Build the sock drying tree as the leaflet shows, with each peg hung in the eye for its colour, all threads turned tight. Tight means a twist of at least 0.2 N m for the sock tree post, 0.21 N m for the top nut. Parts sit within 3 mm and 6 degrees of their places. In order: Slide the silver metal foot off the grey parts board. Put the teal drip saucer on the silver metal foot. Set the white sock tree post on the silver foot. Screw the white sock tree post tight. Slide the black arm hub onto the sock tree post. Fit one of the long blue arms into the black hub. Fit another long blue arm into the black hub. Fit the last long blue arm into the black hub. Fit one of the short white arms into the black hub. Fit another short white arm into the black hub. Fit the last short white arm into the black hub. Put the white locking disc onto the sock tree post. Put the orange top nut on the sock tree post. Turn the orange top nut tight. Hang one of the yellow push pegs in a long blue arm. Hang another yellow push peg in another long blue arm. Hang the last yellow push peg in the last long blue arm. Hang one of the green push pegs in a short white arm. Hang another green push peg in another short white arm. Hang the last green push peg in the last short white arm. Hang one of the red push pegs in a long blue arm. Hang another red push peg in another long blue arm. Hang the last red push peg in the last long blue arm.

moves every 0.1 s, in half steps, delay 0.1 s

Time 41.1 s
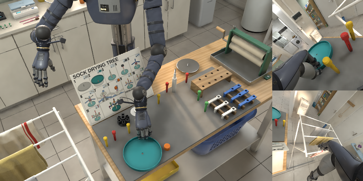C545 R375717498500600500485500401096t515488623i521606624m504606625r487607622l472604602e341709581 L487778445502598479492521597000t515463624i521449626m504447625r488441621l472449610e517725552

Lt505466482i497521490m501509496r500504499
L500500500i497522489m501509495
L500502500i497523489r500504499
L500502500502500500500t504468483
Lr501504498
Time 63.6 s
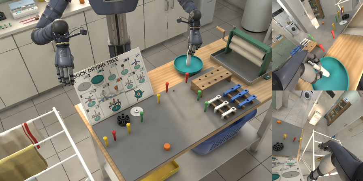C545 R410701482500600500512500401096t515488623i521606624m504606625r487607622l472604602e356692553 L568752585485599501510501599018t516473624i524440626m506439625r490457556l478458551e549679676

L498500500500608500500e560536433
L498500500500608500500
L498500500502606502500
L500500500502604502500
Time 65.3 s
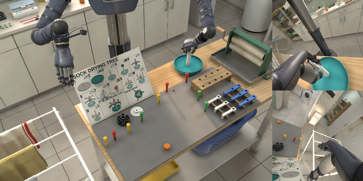C545 R410701481500600500512500401096t515488623i521606624m504606625r487607622l472604602e356692553 L568752586505599515592501462020t515473624i524439626m506438626r490457556l478458551e584674636

L502498500500492500500t500503500i500497500m500498500
L500500500498470500500t500504500i500497500m500497500
L500500500496438500500t500504500i500491499m500493499r500501502l500501502
L500500502494412499500t500501500i500493499m500493499r500501504
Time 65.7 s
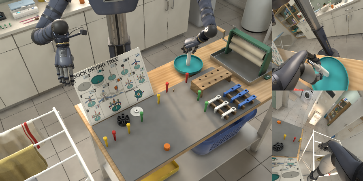C545 R410701481500600500512500401096t515488623i521606624m504606625r487607622l472604602e356692553 L568752585501599515599501485029t515477624i524434626m506434626r490457556l478458551e581675642

L500500504494400499500i500495500m500496500l501502505
L502500504494396497500m500499500r500501506l501503504
L502500502494396496500l501502505
L500500502495396494500r500501505l500501504e388538585
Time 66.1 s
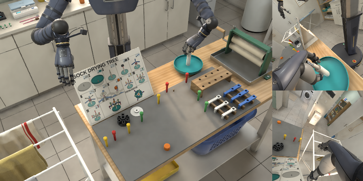C545 R410701482500600500512500401096t515488623i521606624m504606625r487607622l472604602e356692553 L568752586493599508582501557033t515477624i524429626m506429625r490459563l479461557e566680662

L500500502497396494500r500501503e373542573
L498500502497396494500r500500502
L498500500497396492500r500500501
L498500500499396492500e365538527
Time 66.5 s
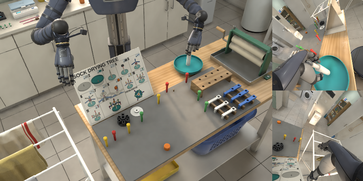C545 R410701482500600500512500401096t515488623i521606624m504606625r487607622l472604602e356692553 L568752586494600501519500598033t515477624i524429626m506429625r490460566l478461559e540687675

L496500498501398492500
L496500496501404492500
L497498494501410494500e360564446
L498498496502432496500e406542452
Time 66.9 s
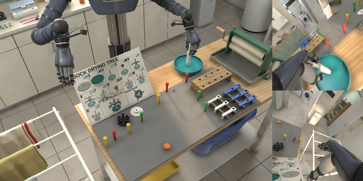C545 R410701482500600500512500401096t515488623i521606624m504606625r487607622l472604602e356692553 L568752586498600499449500586033t515477624i524429626m506429625r490460566l478461559e509699671

L498500496502466496500
hold
hold
hold
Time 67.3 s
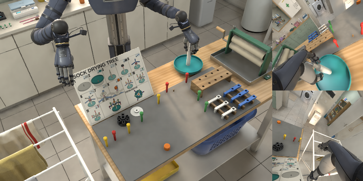C545 R410701482500600500512500401096t515488623i521606624m504606625r487607622l472604602e356692554 L568752586500600500437500577033t515477624i524429626m506429625r490460566l478461559e503702667

hold
hold
L498500498
L500500498
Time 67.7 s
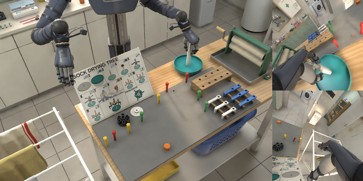C545 R410701481500600500512500401096t515488623i521606624m504606625r487607622l472604602e356692554 L568752586500600500437500578033t515477624i524429626m506429625r490460566l478461559e503702667

hold
hold
hold
Lt500497501i500505500m500504500
Lt500489501i500512500m500511500
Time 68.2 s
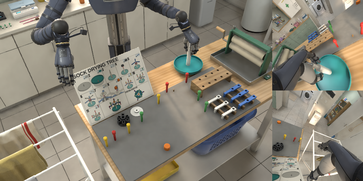C545 R410701482500600500512500401096t515488623i521606624m504606625r487607622l472604602e356692554 L568752586500600500437500578033t515477624i524429626m506430625r490460566l478461559e503702667

Lt500489500i500506499
Lt500494500i500507500m500505500
Lt501495499i499505499m500502499l501500500
Lt501489496i499508498m499505497r500500498l501499498
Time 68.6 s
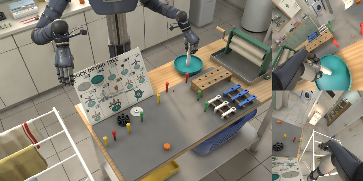C545 R410701482500600500512500401096t515488623i521606624m504606625r487607622l472604602e356692554 L568752586500600500437500578021t515472625i524436626m507436626r490460566l478461559e503702667

L500500500500506500500t501485495i498509497m499507497r500500497
L500500500500538500500l501500497
L502500500500574500500r500500497l501500498
L502500500500596502500t502485495m500507497r500500497l500500498
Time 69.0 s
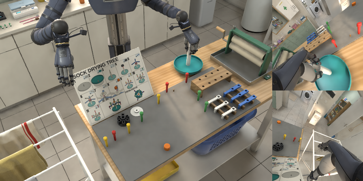C545 R410701481500600500512500401096t515488623i521606624m504606625r487607622l472604602e356692554 L568752585501600500453500588019t515471624i524437626m506437625r490460563l479461557e518694675

L502500500500604502500t502483495i499509497l500500498e688390532
L502500500500602502500t502481494i499510496m500508496r500500497l500500498e649424495
L502500500500600502500t501481494i498511496l500499498e585490465
L500498500500604500500t500481494m500508497r500499497l500499498e551534448
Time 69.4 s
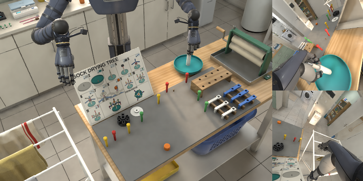C545 R411701482500600500512500401096t515488623i521606624m504606625r487607622l472604602e356692553 L568752586500600501525499597018t516470624i524437626m506437625r490460560l479460554e548680676

L500498498498606500500l500499498
L502498498498608502500
L502498498500608502500i499511497r500499498l500499498
L502498496500606500500
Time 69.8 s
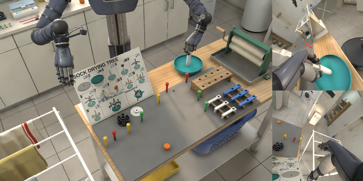C545 R410701482500600500512500401096t515488623i521606624m504606625r487607622l472604602e356692553 L568752586500600499586500551019t516470624i523437625m506437625r490459558l478459552e565681662

L500498496500606500500
L500498498500600500500t500482494r499499499
L500498498502588500500
L502498498502556500500
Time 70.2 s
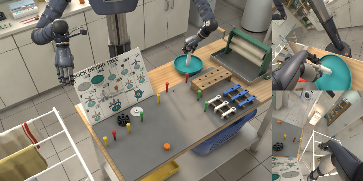C545 R410701482500600500512500401096t515488623i521606624m504606625r487607622l472604602e356692553 L568752585500600499598500479018t516470624i524437626m506437625r490458556l478458551e579675646

L502498498500522500500
hold
hold
Lt499485495i498509497m500507497r500499500
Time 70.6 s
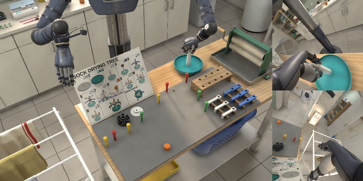C545 R410701482500600500512500401096t515488623i521606624m504606625r487607622l472604602e356692553 L568752585500600500593500463018t516470624i524437626m506437625r489458556l478458551e581675643

L500498498500498500500t500494499i499504499m500503499
L500496498500496500500t500501500i500499500m500499500r500501500
L500498500500488500500t500502500i500498500m500498500r500501500
L500498500500458500500t500503500i500497500m500497500
